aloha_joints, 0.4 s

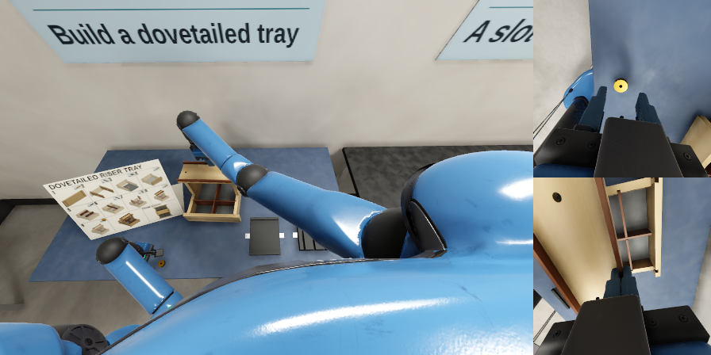R joints -28 54 47 -3 -105 -43, 631 64 223, -4 -8 -100, 94 -34 -1, 6. L joints 33 -8 114 0 -106 34, 332 382 72, 0 1 -100, 92 -39 0, 47. Torso joints 763. Base. Camera 97 -22 855, 51 -17 -84, -31 -95 0
[0.577, -0.142, 1.991, -0.007, -1.846, 0.586, 0.50, -0.489, 0.939, 0.819, -0.055, -1.828, -0.749, 0.06, 0.763, 0.000, 0.000, 0.000]

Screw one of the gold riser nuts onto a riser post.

[0.577, -0.141, 1.991, -0.007, -1.846, 0.587, 0.50, -0.498, 0.980, 0.737, -0.064, -1.791, -0.737, 0.00, 0.763, 0.000, 0.000, 0.000]
